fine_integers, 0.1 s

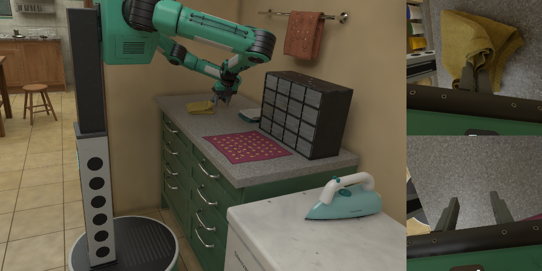R 518 -15 1038, 1 34 -94, 99 -13 -4, 51. L 581 249 953, -70 14 -70, 68 -14 -72, 4. Base. Camera -233 -1357 1485, 41 83 -38, 91 -42 5
51827,-1526,103838,-21644,-18768,-3430,5054,58132,24897,95340,-18964,-15434,6549,449,0,0,0

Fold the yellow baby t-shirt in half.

51800,-1520,103857,-21650,-18773,-3426,5054,58140,24897,95460,-18860,-15463,6684,1949,-1,3,-4
